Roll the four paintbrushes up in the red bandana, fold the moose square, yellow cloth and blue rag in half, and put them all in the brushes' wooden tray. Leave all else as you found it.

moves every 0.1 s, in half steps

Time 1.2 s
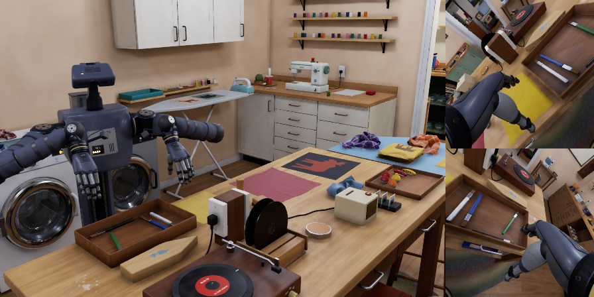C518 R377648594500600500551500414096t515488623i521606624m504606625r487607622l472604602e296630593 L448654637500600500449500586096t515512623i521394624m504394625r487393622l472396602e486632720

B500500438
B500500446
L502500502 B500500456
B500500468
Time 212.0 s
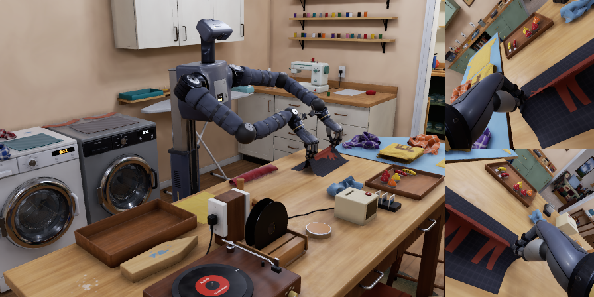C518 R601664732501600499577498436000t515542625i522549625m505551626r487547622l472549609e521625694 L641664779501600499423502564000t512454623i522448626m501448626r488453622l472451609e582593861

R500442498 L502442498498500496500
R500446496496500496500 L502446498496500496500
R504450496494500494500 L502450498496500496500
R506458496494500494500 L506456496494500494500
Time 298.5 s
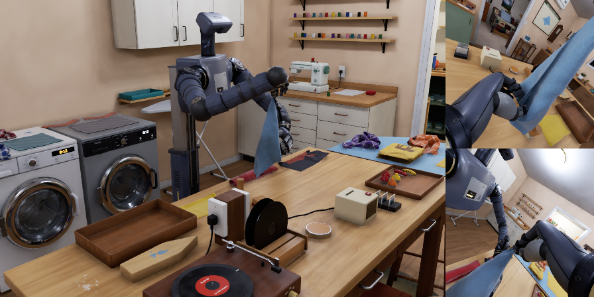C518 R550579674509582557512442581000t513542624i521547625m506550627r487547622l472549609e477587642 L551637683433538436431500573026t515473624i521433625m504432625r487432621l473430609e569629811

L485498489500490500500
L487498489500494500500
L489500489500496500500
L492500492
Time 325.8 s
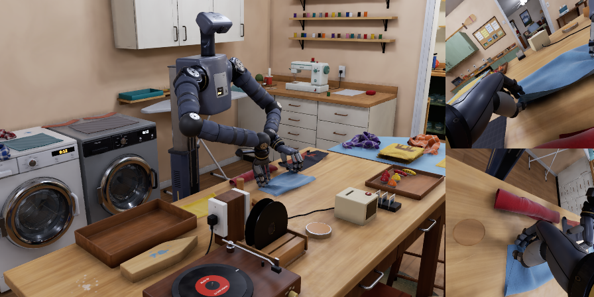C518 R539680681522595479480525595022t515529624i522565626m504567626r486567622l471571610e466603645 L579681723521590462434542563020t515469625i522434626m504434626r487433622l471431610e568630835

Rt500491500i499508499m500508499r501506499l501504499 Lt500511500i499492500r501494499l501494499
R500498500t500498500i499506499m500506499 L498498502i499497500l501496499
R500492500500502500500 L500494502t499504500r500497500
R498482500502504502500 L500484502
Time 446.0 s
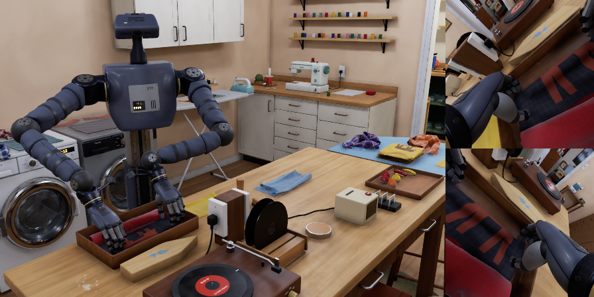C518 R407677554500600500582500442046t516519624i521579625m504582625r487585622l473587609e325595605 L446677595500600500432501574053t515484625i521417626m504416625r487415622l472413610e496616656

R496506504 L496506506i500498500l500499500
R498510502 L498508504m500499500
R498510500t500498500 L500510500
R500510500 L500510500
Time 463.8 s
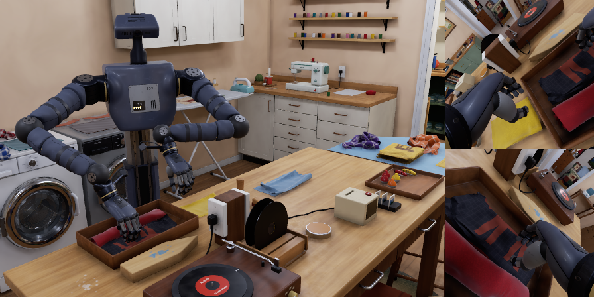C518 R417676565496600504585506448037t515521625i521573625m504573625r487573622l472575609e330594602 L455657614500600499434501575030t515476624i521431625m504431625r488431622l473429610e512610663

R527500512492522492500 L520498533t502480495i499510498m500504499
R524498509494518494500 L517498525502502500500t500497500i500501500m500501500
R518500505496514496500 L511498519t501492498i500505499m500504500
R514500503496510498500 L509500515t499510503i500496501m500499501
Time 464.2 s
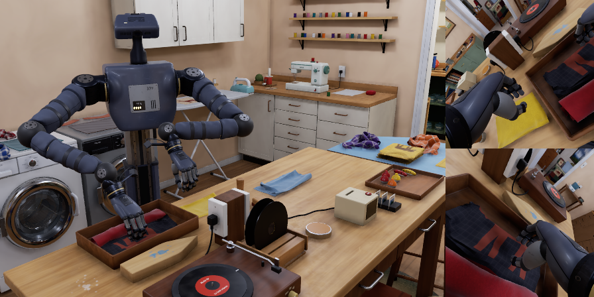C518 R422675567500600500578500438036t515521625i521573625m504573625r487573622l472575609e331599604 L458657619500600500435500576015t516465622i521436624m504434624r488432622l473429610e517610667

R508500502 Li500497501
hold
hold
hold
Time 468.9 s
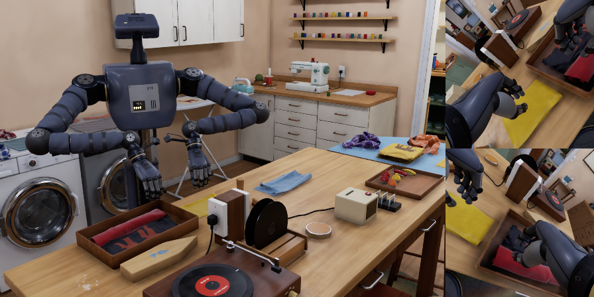C518 R433660611504600503568499427017t515531624i521563625m504563625r487564621l472566610e336606605 L469660634495600498462500593017t515469624i521438625m504437625r488437622l473434610e535602691

R508500538502502498500 L509502515500508502500
R506502530502502500500 L509502511500506502500
R503500520502502500500 L508502508500504500500
R501500510
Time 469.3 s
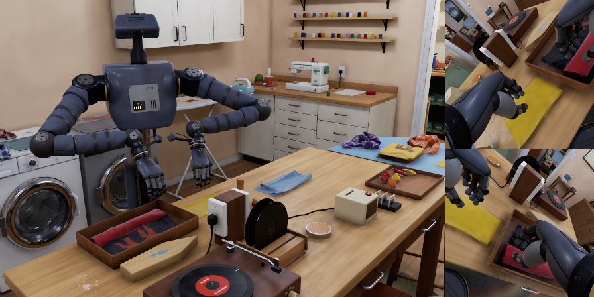C518 R435660617505600504567500426017t515531624i521563625m504563625r487564621l472566610e339609605 L471660636495600498466500594017t515469624i521438625m504437625r488437622l473434610e538600696

L500500502500502500500
L498500500
hold
B500500501
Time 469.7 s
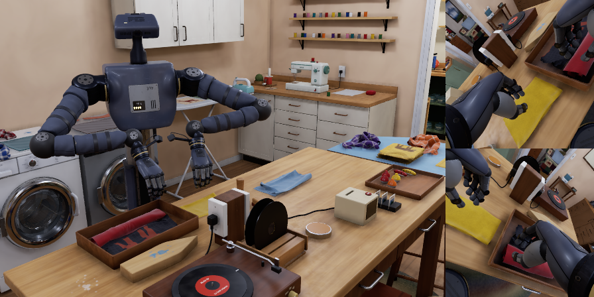C518 R435660617505600504567500426017t515531624i521563625m504563625r487564621l472566610e339609605 L471660636494600498467500594017t515469624i521438625m504437625r488437622l473434610e538600696

B500500510
B500500527
R502500502 L502500502 B500500545
B500500556
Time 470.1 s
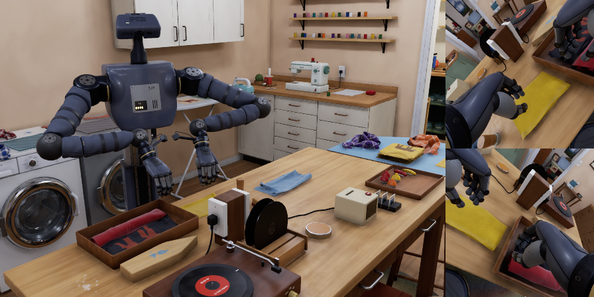C518 R444660620504600505574500432017t515531624i521563625m504563625r487564621l472566610e347609601 L478660643495600497458500591017t515469624i521438625m504437625r488437622l473434610e539600706

B500500559
R502500502 L502500502 B500500554
B500500542
B500500525
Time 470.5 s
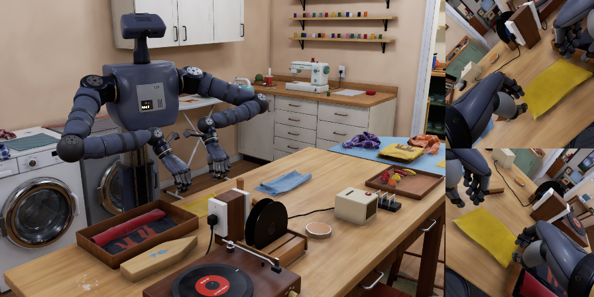C518 R458660628503600505583500444017t515531624i521563625m504563625r487564621l472566610e367609593 L488660656495600496444500583017t515469624i521438625m504437625r488437622l473434610e538600729

hold
R496500496 L496500496
hold
hold
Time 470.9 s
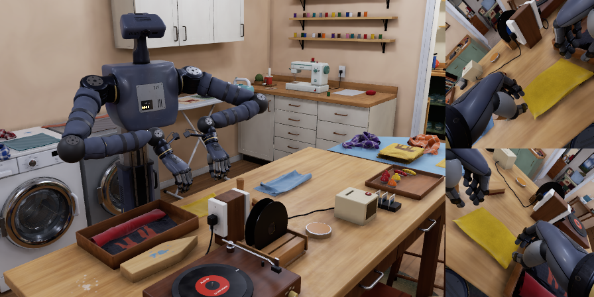C518 R458660627503600505583500445017t515531624i521563625m504563625r487564621l472566610e368609592 L488660655495600497444500583017t515469624i521438625m504437625r488437622l473434610e538600730

hold
hold
R496508506 L496508506
R491518510 L491518512
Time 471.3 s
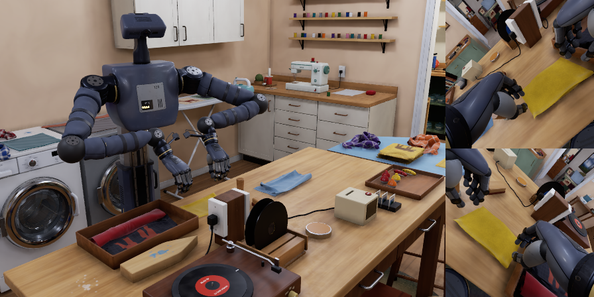C518 R457661628503600505583500445017t515531624i521563625m504563625r487564621l472566610e368609593 L487662656495600497444500583017t515469624i521438625m504437625r488437622l473434610e538601730

R489530515 L489528515
R489538517 L487538519500498500500
R489546517 L487544519
R489546513 L489546515
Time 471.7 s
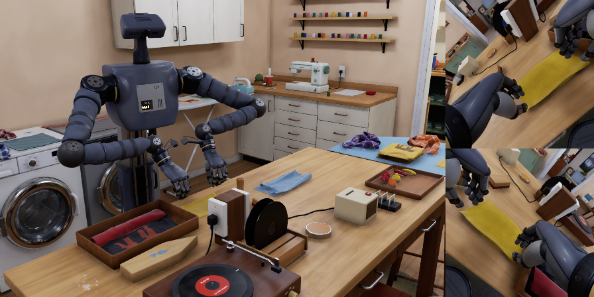C518 R455670632503600505583500445017t515531624i521563625m504563625r487564621l472566610e366614596 L485670660495600497443500582017t515469624i521438625m504437625r488437622l473434610e536606732

R491542510 L492542508
R494536506e498510508 L494536506e494512498
R496528504 L498528504
R498520500 L500520502
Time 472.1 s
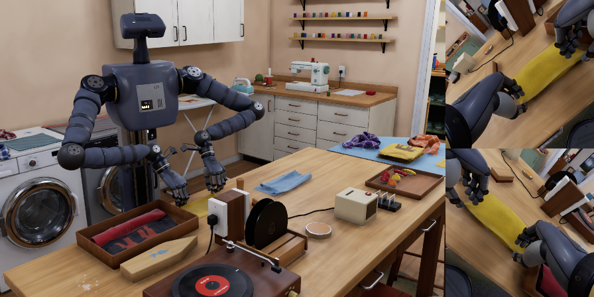C518 R454678633503600505583500445017t515531624i521563625m504563625r487564621l472566610e365617598 L484677661495600497443500582017t515469624i521438625m504437625r488437622l473434610e534609732

R500510500
R500502500 L500502500
hold
hold
R500504500498500500500 L500504500
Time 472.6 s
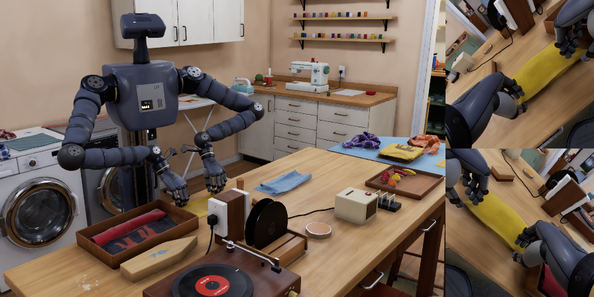C518 R454678633503600505583500445017t515531624i521563625m504563625r487564621l472566610e365618598 L484678661495600497443500582017t515469624i521438625m504437625r488437622l473434610e534610732

R500510500498500498500 L500510500498500498500
R500514500498500498500 L498514500
R498516500498500498500 L498516500496500498500
R500514502498500498500 L498514502
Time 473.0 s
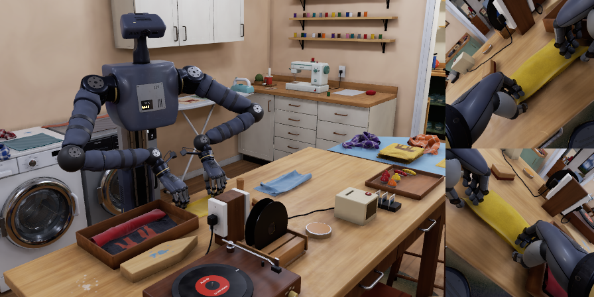C518 R454682633505600504583498445017t515531624i521563625m504563625r487564621l472566610e364620599 L484682661497600495443503582017t515469624i521438625m504437625r488437622l473434610e533611732

R500510500498500498500 L500510502498500498500
R500506500
L500502500
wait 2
Rt500504500i500495500m500496500r500495500l500494500 Lt500495500i500505500m500504501r500505500l500506500
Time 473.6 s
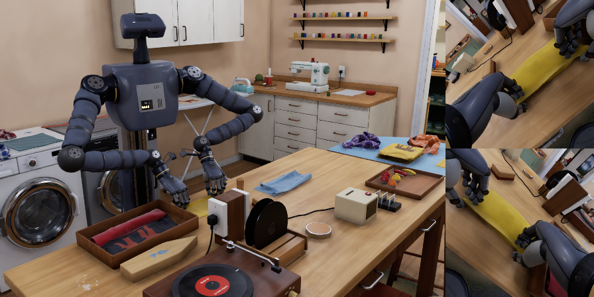C518 R454682633506600503583497445017t515531624i521563625m504563625r487564621l472566610e364620600 L484682661498600494444504582017t515469624i521438625m504437625r488437622l473434610e532612732

hold
Rt500504500i500495500m500496500r500495500l500494500 Lt500495500i500505500m500505500r500506500l500506499
Rt500504500i500494500m500496500r500495500l501494500 Lt500495500i500506500m500505500r500506500l500506499
Rt500504500m500496501r500495500l501494500 Lt500495500i500505500m500505500r500506500l500506500
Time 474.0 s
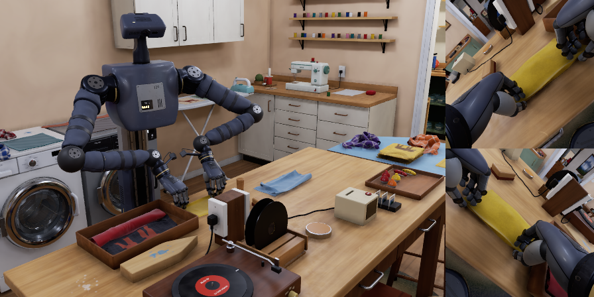C518 R454682633506600503583497445007t515535624i521557626m504558625r487557622l472558610e364620600 L484682661498600494444504582005t515463625i521444626m504443625r488444622l472442609e532612732

Rt500504500i500494499m500496500r500495500l500494499 Lt500495500i500506500m500504501r500506500
Rt500504500i500493499m500495500r500495500l500494499 Lt500494500i500506499m500504500r500506500l500505500
Rt499505500m500495500r500495500l500495500 Lt500493499i500507498m500505500r500505499l500506500
Rt499506500i500494499m500495500r500495500 Lt499492499m500505500
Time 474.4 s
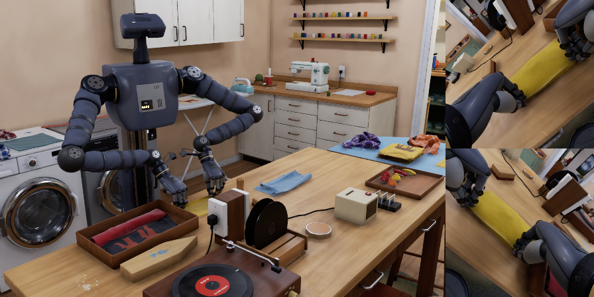C518 R454682633506600503583496445000t516537625i521551626m504553625r487551622l472550609e364620600 L484682661498600494444504582000t516461626i521448626m504448626r488451622l472449609e532612732

Rt499508499m500501500r500496500 Lt499497499i500503499m500503500
Rt500507499i499497499m500499500 Lt501485495i499508497m500503498r500501500
Rt501516494i499492497m500496498 Lt502474489i498513494m500506496
Rt502525489i498486494m501492497 Lt503466484i497518492m501508495
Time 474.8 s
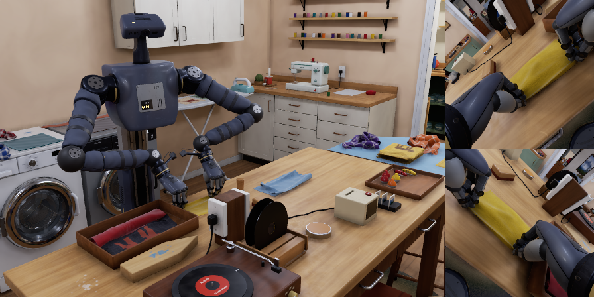C518 R454682633506600503583497445000t515539626i522551626m504552625r487547622l472549609e364620600 L483682661497600494444504583000t515459626i522448626m504449625r488453621l472452609e533612732

Rt504532485i498481492m501491496 Lt503468485m501508496
hold
Rt504529486 Li496518492
Lt502470486
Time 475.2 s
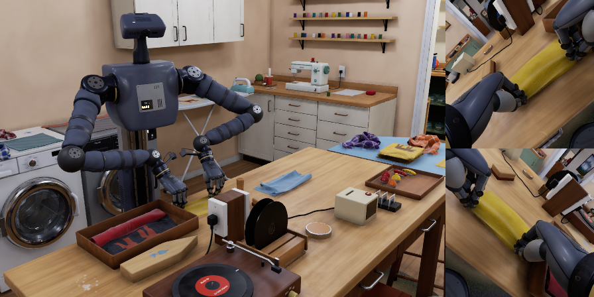C518 R454682633506600503583497445000t514543624i520552626m504550625r487547622l472549609e364620600 L483682661497600494444504583000t516457625i523448626m504449625r488453621l472452609e533612732

hold
hold
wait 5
R500498498498500500500 L506500500
R500490496 L506492498
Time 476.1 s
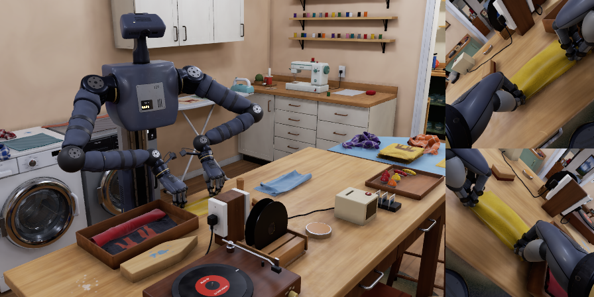C518 R454682633506600502583496445000t514543624i520552626m504548624r487547622l472549609e364621600 L483681661497600494444503583000t514456625i520447626m504448626r488453621l472452609e533612732

R502482494 L508484496498498498500
R504476492498500498500 L508476494
R506472492 L506472494498500498500
R506472492498500498500e507484488 L506474494e508484494
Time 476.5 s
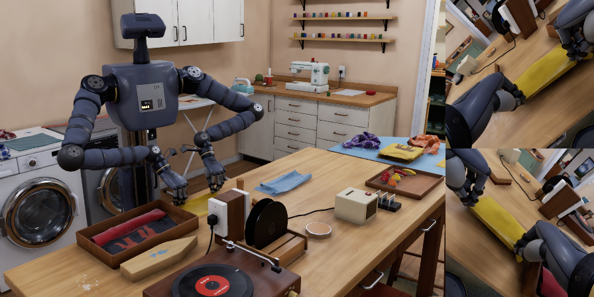C518 R455676631507600501583495445000t514543624i520552626m504547624r487547622l472549609e364619599 L485676660498600492443505582000t514455625i520447626m504448626r488453621l472452609e534610733

R504476494 L506478496498500498500
R504480496498500500500 L506480496
R504484496 L504484498500500498500
R502488498 L502488498
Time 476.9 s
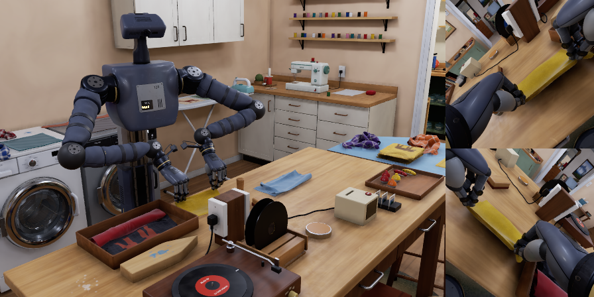C518 R456672631508600500583494445000t514543624i520552626m504547624r487547622l472549609e366617597 L486672659500600492443506582000t514455625i520447626m504448626r488453621l472452609e535608732

L502494498
hold
hold
R502492496 L504492498
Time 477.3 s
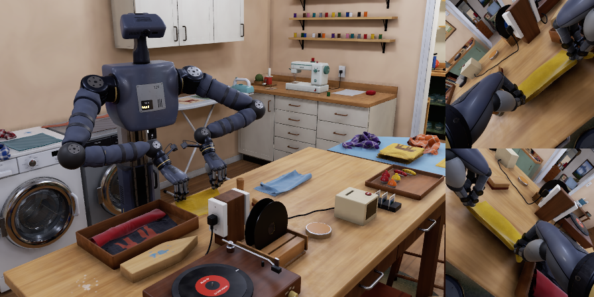C518 R456672630508600500583494445000t514543624i520552626m504547624r487547622l472549609e366616597 L486672659500600492443506582000t514455625i520447626m504448626r488453621l472452609e535608732

R504484492 L506482494
R509474488 L511474491
R513466485 L515468487
R519456483 L521458483
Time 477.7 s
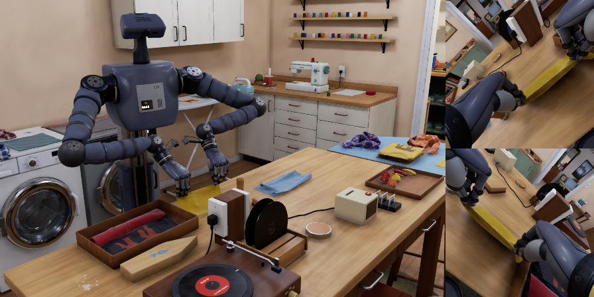C518 R459665628508600500583494445000t514543624i520552626m504547624r487547622l472549609e367614595 L489665656500600492443507582000t514455625i520447626m504448626r488453621l472452609e536605732

R523448479e517470483 L523450479e514466495
R523444473e519464481 L523444477e514462493
R526440469e517462481 L523440473e513464491
R524438465e511460481 L520440471e511468485
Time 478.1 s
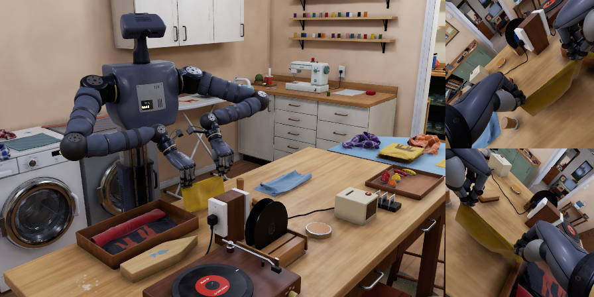C518 R464653622508600500583494445000t514543624i520552626m504547624r487547622l472549609e371607592 L494653650500600492443507582000t514455625i520447626m504448626r488453621l472452609e539597730

R518438461500498500500 L514440469500498500500e507470476
R514442457502498500500 L508442462502498502500
R509448450502498500500 L502448456502498502500
R495462442502498502500 L491464445502498500500
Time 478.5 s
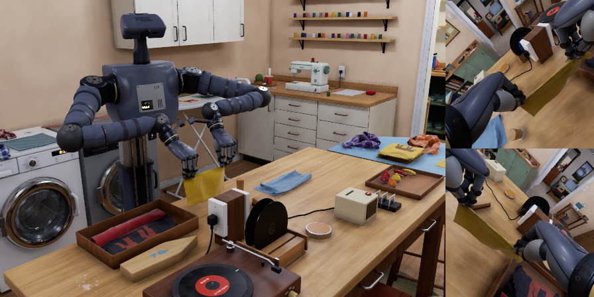C518 R467641612507600501584495446000t514543624i520552626m504547624r487547622l472549609e370598588 L495641642499600493442505581000t514455625i520447626m504448626r488453621l472452609e540592724

R482476435 L477478439
R470486434 L467486436
R461492436 L463492438500500500500e478502425
R459494440 L459494442500500502500e474500426
